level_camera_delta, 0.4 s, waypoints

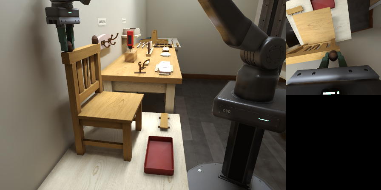R -253 92 675, 0 100 0, -26 0 -96, 27. Base. Camera 531, 0 37 93, 100 -1 0

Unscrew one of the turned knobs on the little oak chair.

R501500501500395500492 B500500500
